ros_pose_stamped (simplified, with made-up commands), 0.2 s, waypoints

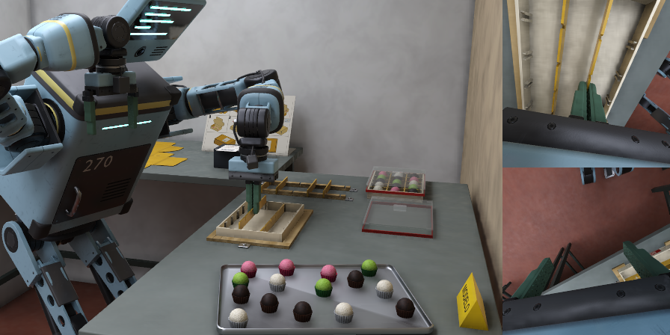R 319 -175 245, 0 0 -100, 0 100 0, 110. L 552 50 42, 0 1 -100, -94 -35 -1, 2. Base. Camera 1393 -1108 458, -58 79 -22, 81 59 1
right_pose: {position: {x: 0.3189, y: -0.1752, z: 0.2450}, orientation: {x: 0.000, y: 1.000, z: 0.000, w: 0.000}}
right_gripper: {position: 0.1100}
left_pose: {position: {x: 0.5520, y: 0.0505, z: 0.0415}, orientation: {x: -0.823, y: 0.568, z: 0.002, w: 0.005}}
left_gripper: {position: 0.0023}
base: {forward: 0.0000, left: 0.0000, turn_left: 0.000}

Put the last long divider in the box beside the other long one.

left_pose: {position: {x: 0.5510, y: 0.0509, z: 0.0355}, orientation: {x: -0.823, y: 0.568, z: 0.000, w: 0.003}}
left_gripper: {position: 0.0030}
